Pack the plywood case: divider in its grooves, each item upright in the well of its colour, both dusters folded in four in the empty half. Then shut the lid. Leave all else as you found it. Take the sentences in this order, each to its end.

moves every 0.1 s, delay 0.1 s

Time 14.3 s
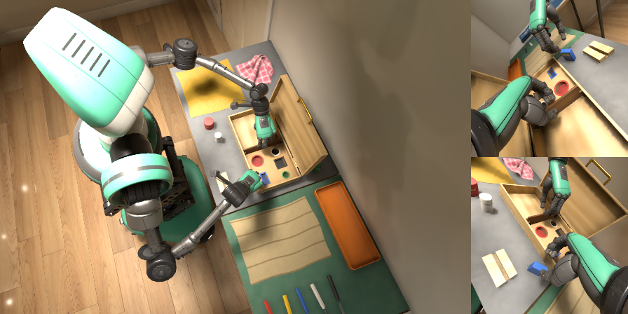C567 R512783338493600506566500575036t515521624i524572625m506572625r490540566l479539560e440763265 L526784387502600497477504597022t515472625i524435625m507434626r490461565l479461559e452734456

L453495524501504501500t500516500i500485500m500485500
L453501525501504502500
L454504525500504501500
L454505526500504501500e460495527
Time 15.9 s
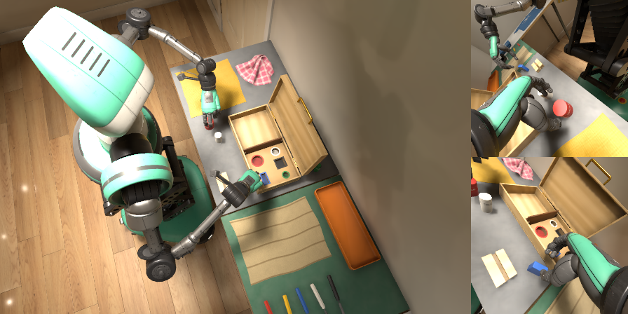C567 R512784338494600506567500574035t515522624i524572625m506572625r490540566l479539560e439763265 L473785415500600500491500600062t515492625i524415625m506415626r490460566l479461559e406728487

R498522499t500503500i500496500m500496500r499500500l499500500 L501519500501501499500t500496500i500502500m500503500r500500499
R499520500t500503500i500496500r500500501 L501517500i500502500r500500501
R500516500t499502501i500497501m500497501l500500501 L500514500t500496500i500505500m500505500
R500509500i500496500m500496500 L499508500t500496500i500505500m500505500
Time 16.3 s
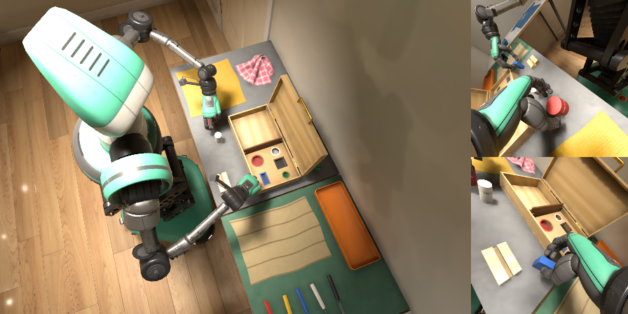C567 R511794337494600506567500574026t515527624i524567625m506568625r490540566l478539559e435763265 L473793415500600501492499600055t515488624i524418625m506418625r490460566l479461559e407731486

Rt500504500i500495500m500496500 Lt500496500i500505500m500505500
Rt500505500i500494500m500495500 Lt500496500i500505500m500505500
Rt500505500i500495500m500496500 Lt500496500i500505500m500505500
Rt500500499i500499500m500495500 Lt500496500i500505500m500505500
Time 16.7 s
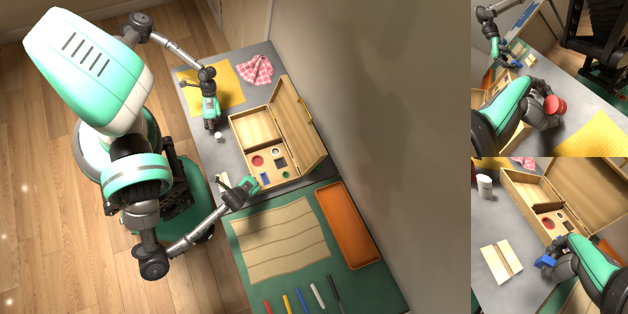C567 R511796337494600506567500574017t515531625i524562626m506563625r490540566l479539560e434763266 L473795415501600501492499600044t515483624i524424625m506424625r490460566l479461559e407732485

Rt500504498i499497499m500499499 Lt500496500i501500500m500505500
Rt501511497i499495498m500497498r500500498l500500498 Li500501500m500502500r500500499
Rt502517495i499492497m500495497r500500497l501500497 Lt501491498i499504499m500504498r500500498l500500498
Rt502517495m500493497 Lt501485497i499507499m500506498r500500497
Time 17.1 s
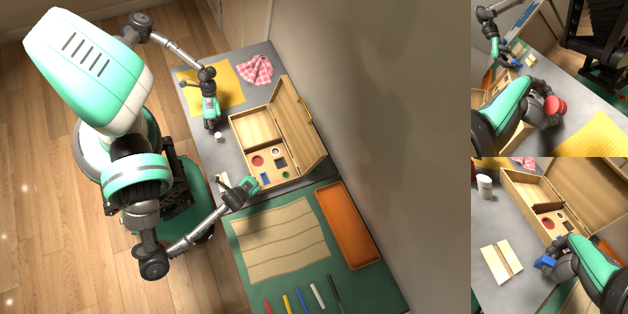C567 R511796337494600506567500574015t515531624i524560625m506561625r490540566l479539559e434763266 L473795415501600501492499600040t515481625i524426625m506428626r490460566l479461559e407731485

Rr500500497l501501497 Lt501484497i499507499m500507498r500500497l501500497
R500498500r500500497 L500498500t501484497i499509499m500509498r500500497
R500492500t502515495r500500497l500500498 L500492500r500500497l501499498
R500485499r500500497l500500498 L500486500m500509497r500500497l500500498
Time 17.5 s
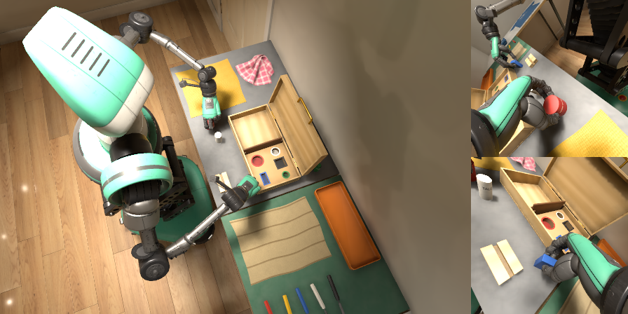C567 R511796337494600506567500574013t515532624i524560625m506561625r490540562l479540555e434763266 L473795415501600501492499600038t515480624i524427625m506428626r490460563l479461556e407731485

R499482499 L500484500t500484497r500500497l500500498e500491503
R499483500r500501497l500501498 L500484500
R500489500 L500490500r500499497l500499498
R500496500499500501500
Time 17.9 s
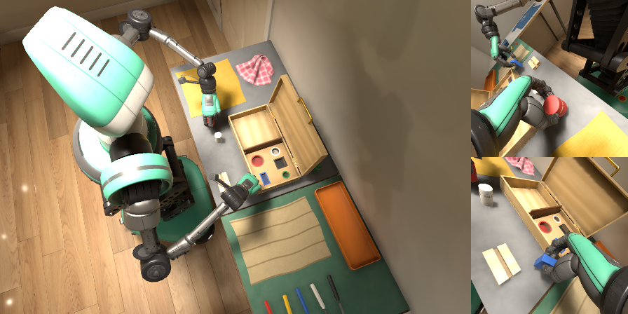C567 R511789337494600506567500574013t515533624i524560625m506561625r491540559l479540553e436763265 L473789415501600501492499600037t515480624i524428626m506428625r490460559l479460554e407728486

Ri498492497r499501499l500501498
R500500500500500500500 Lr500499499l500499499
R501498500500501500500
R504488503500506500500r500501499
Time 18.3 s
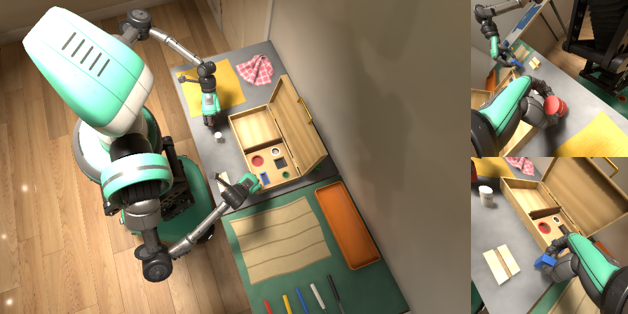C567 R511788337493600505567501574013t515533624i524560625m506561625r490541557l478541551e437762265 L473788415501600501492499600037t515480624i524428626m506428625r490459557l479459552e407728486

R508477508500511500500 Lr499499499l500499499
R515472512500515500500
R522475515500517500500
R528484518500518499500e534509524
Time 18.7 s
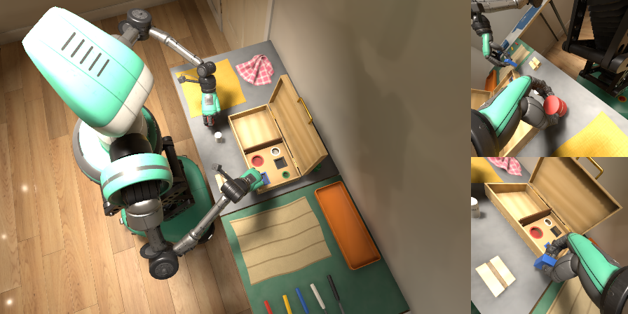C567 R515780340494600506577501563013t515533624i524560625m506561625r490542556l478542551e444764267 L473788415501600501492499600037t515480624i524428626m506428625r490458556l478458551e407728486

R532494519500518499500
R532506517501516500500
R528516513501514500500
R517522507500509499500
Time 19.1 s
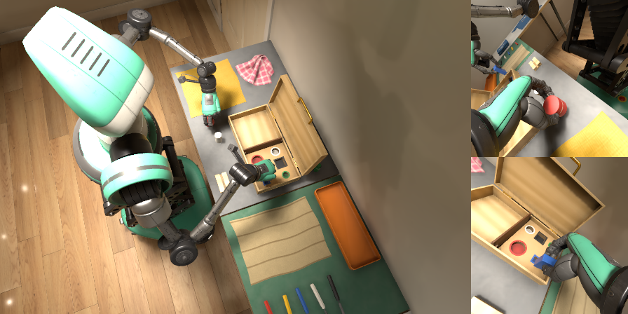C567 R528777347496600508591500541013t515533624i524560625m506561625r490542556l478542551e457767278 L473788415501600501492499600037t515480624i524428626m506428625r490458556l478458551e407728486

R507523502500504499500
R501515500
hold
hold
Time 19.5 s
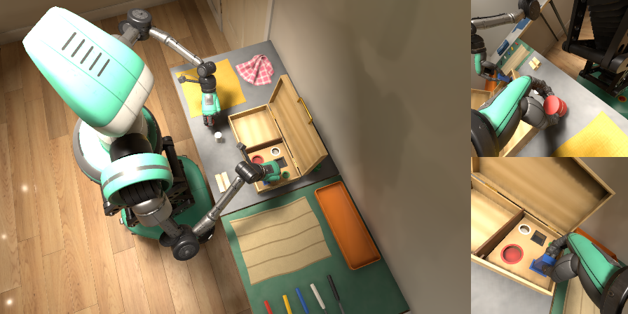C567 R533786349497600508594500533013t515533624i524560625m506561625r490542556l478542551e457769281 L473788415501600501492499600037t515480624i524428626m506428625r490458556l478458551e407728486

hold
R500501500
R500503499
R500505499
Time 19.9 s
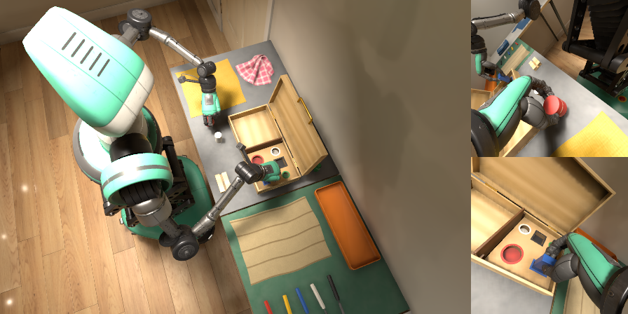C567 R533786349497600508594500533013t515533624i524560625m506561625r490542556l478542551e456769281 L473788415501600501492499600037t515480624i524428626m506428625r490458556l478458551e407728486

R500505499
R500505499
R500505499500501500500
R500505500
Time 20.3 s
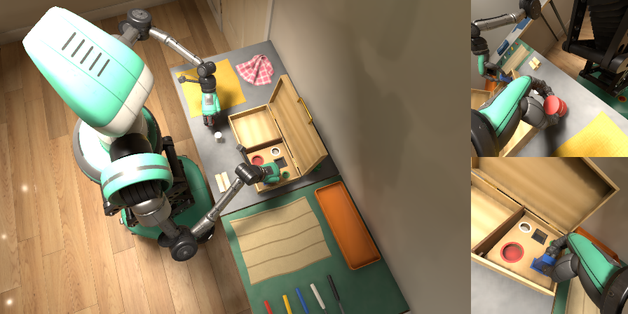C567 R533789349497600508594500533013t515533624i524560625m506561625r490542556l478542551e455770281 L473788415501600501492499600037t515480624i524428626m506428625r490458556l478458551e407728486

R500505500
R500505500
R500505500
R500505500
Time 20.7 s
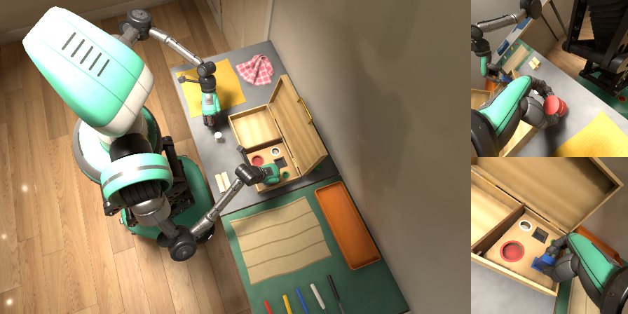C567 R533791349497600508595500532013t515533624i524560625m506561625r490542556l478542551e454770281 L473788415501600501492499600037t515480624i524428626m506428625r490458556l478458551e407728486

R500505500
R500505500
R500505500
R500505500
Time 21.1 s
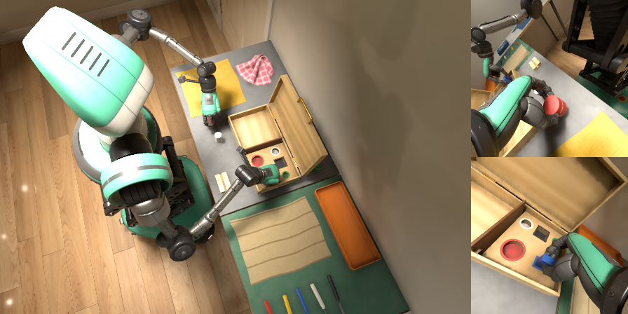C567 R533793349498600508595500532013t516533624i524560625m506561625r490542556l478542551e453770281 L473788415501600501492499600037t515480624i524428626m506428625r490458556l478458551e407728486

R500505500
R500504500
hold
R500500500
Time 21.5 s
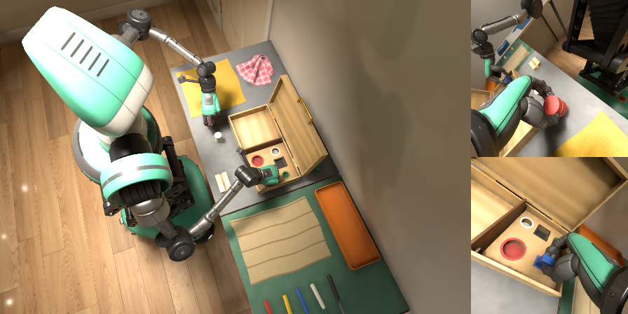C567 R533795349498600508595499532013t516532624i524560625m506561624r490542556l478542551e453770281 L473788415501600501492499600037t515480624i524428626m506428625r490458556l478458551e407728486

hold
R501500500
hold
hold
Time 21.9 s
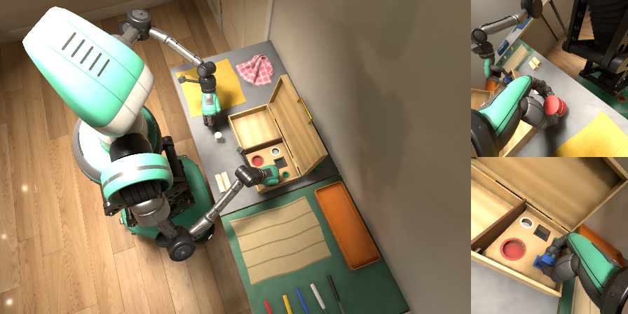C567 R533794349498600508595500532013t516532624i524560625m506561624r490542556l478542551e453770281 L473788415501600501492499600037t515480624i524428626m506428625r490458556l478458551e407728486

hold
Rt500510498i499495499m500496499r500501500
Rt500502500i500499500m500499500r500501500
Rt500499500i500501500m500501500r500499500
Ri500502500m500502500r500499500
Rt500499500i500502500m500502500
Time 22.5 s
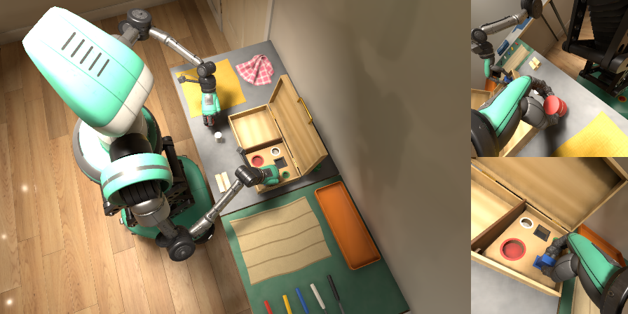C567 R533794349498600508595500532015t516530625i524561625m506561625r490542556l478542551e453770281 L473788415501600501492499600037t515480624i524428626m506428625r490458556l478458551e407728486

Rt500498500i500503500m500503500
Rt500495500i500505500m500505500r500499502l500499501
Ri500505500r500498503l500498505
Rm500503500r500499506
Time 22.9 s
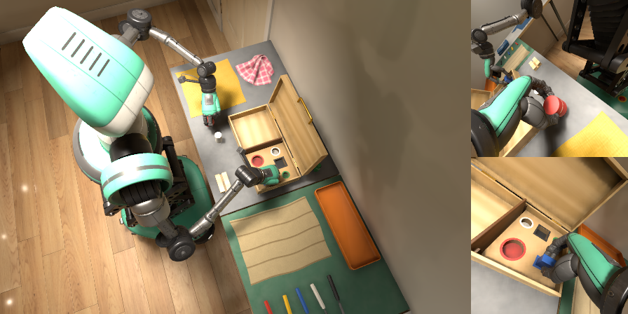C567 R533795349498600508595500532022t515528624i524565625m506565625r490541557l478541551e453770281 L473788415501600501492499600037t515480624i524428626m506428625r490458556l478458551e407728486

Rt500499500
Rr500500503l501500502
Rr500500502
Rr500500502l500500502
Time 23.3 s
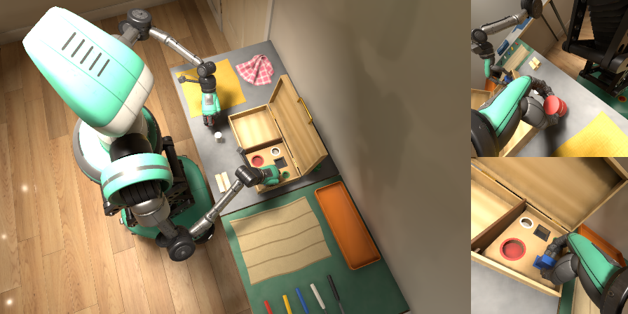C567 R533795349498600508595500532028t515525624i524568625m507568625r490540563l479539556e453770281 L473788415501600501492499600037t515480624i524428626m506428625r490458556l478458551e407728486

R500498500r500500502l500500502
R500497500r500500502 L503496498500499500500
R500496500r500500502l500500502 L512486493500494500500
R500494500 L522476487500490500500
R500491499 L530471480500486500500
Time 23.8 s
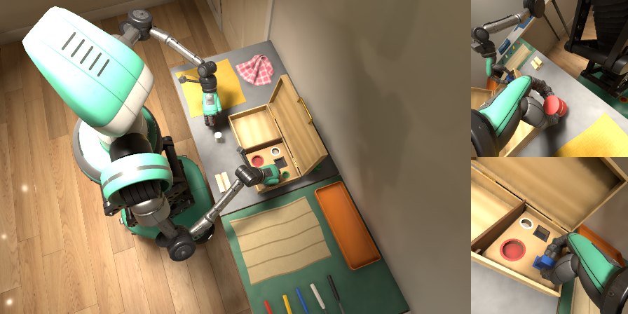C567 R533793349498600508595500532028t515525624i524568625m507568625r490540565l478539559e453770281 L475786414500600501488499599037t515480624i524428626m506428625r490458556l478458551e408728486

R501487499 L535472473500484500500
R504479498501501501500 L537478467500484500500
R511473495503503502500t500496500i500504500m500504500 L538484463499485499500
R523470491506506504500t500495500i500505500m500506500 L538489461499486499500i500507498m499507498r500499500e542501478
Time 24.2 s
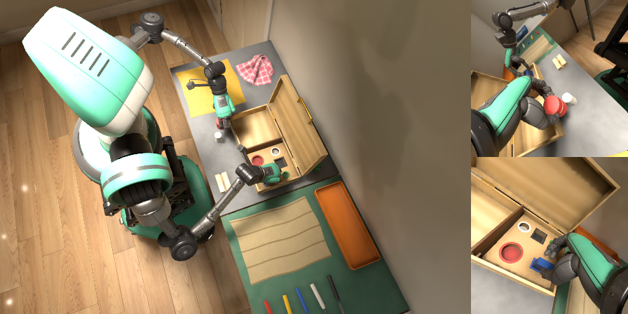C567 R534787349497600509595500532028t515525624i524568625m507568625r490540566l478539560e456770281 L490775402500600501467499594037t515480624i524428626m506428625r490458556l478458551e423729482

R533470489509509505500 L537492460500486500500
R539472488509510505500i500502500 L538495460500486499500
R541475488509510506500 L538498460500486499500
R543476491509510505500 L538503462500485499500
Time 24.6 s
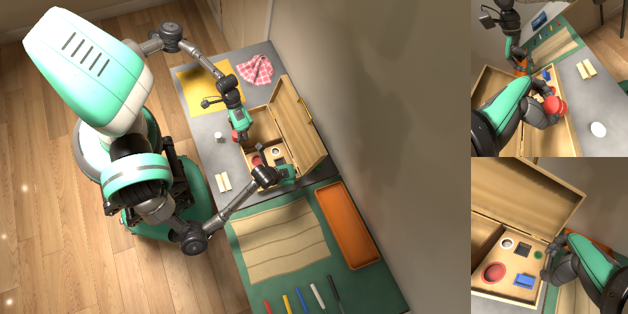C567 R547775344493598521598503520038t515520624i524573625m507574625r490540566l478539560e467767286 L506771385500600500447499585037t515480624i524428625m505428625r490457556l478458551e441730470

R544478494509510504500 L537511466500484499500
R545479496509510504500 L531523475500485499500
R545480499508509505500 L523530484499487499500
R545480503508509505500 L513530492499492499500e503510487
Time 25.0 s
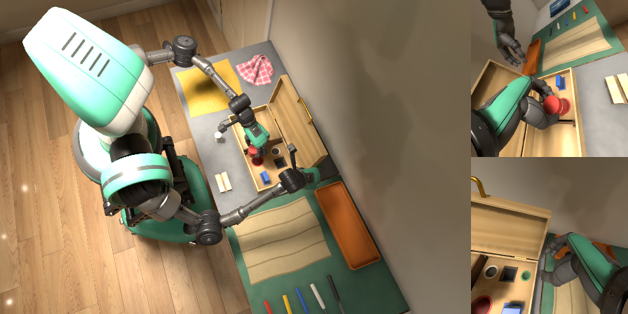C567 R567765341489593536599510506038t515520624i524573625m507574625r490540566l478539560e481760294 L522776371499600501429499571037t515480624i524428625m505428625r490457556l478458551e454732454

R545480506508510504500 L504525498500496499500
R544480508508510504500 L501514501
R542482509508509504500
R536485508506508502500
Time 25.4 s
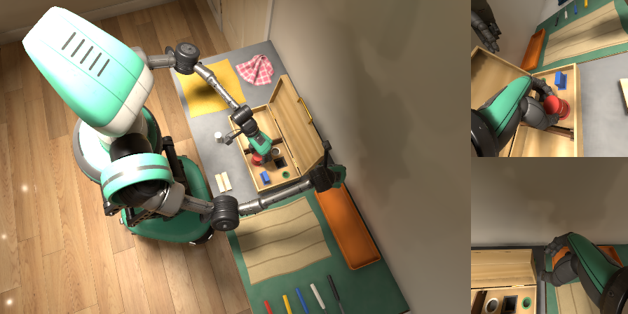C567 R587756343487586549598518493038t515520624i524573625m507574625r490540566l478539560e494747303 L526786369500600500424500565037t515480624i524428625m505428625r490457556l478458551e454736450

R526489506504506501500
R513494502
R504499501500502500500
hold
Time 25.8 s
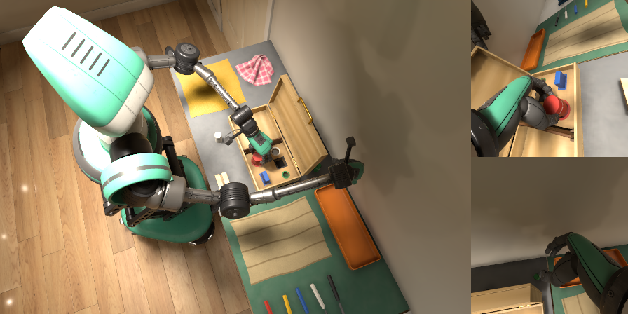C567 R598751346489582556597522487038t515520624i524573625m507574625r490540566l478539560e501735309 L526786369500600500424500565037t515480624i524428625m505428625r490457556l478458551e454736451

R500500500
hold
L500502501
L500504501
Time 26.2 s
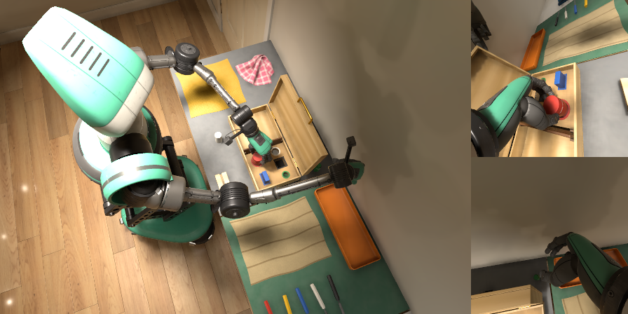C567 R599751346489582556596522486038t515520624i524573625m507574625r490540566l478539560e501735310 L526786369500600500424500565037t515480624i524428625m505428625r490457556l478458551e454736451

L500505501
L500504501
L500504500
L500505500
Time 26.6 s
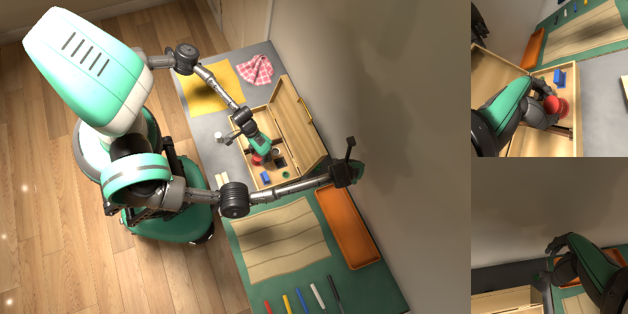C567 R599751346490582556596522486038t515520624i524573625m507574625r490540566l478539560e501735310 L526789369500600500424500565037t515480624i524428625m505428625r490457556l478458551e454737451

L499505500
L499505500
L500504500
L500504500
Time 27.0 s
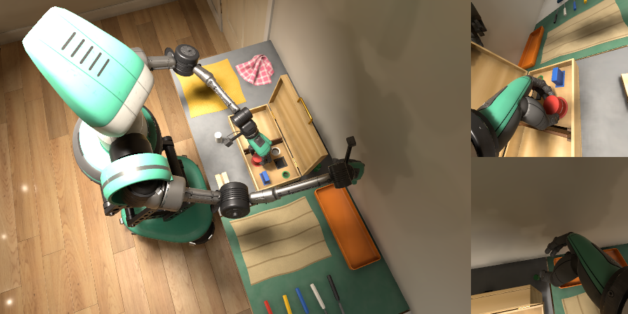C567 R599751346490582556596522486038t515520624i524573625m507574625r490540566l478539560e501735310 L526791369500600500424500565037t515480624i524428625m505428625r490457556l478458551e453738450

L500505500
L499505500
L500504500
L500503500
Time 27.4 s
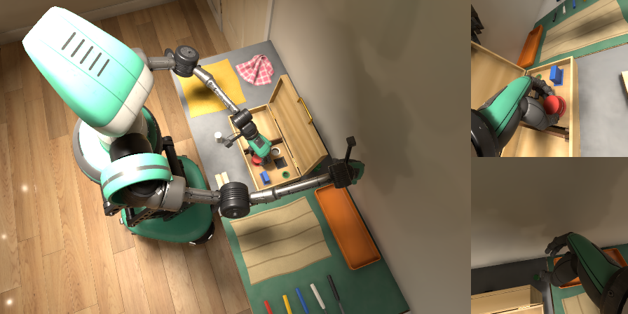C567 R599751346490582556596522486038t515520624i524573625m507574625r490540566l478539560e501735310 L526793369500600500424500565037t515480624i524428625m505428625r490457556l478458551e453739450

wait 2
Lt501489498i499505499m500505499
Lt500498500i500501500m500501500
Lt500501500i500499500m500499500
Lt500501500i500499500m500499500
Lt500502500i500498500m500498500
L500501500t500502500i500497500m500498500
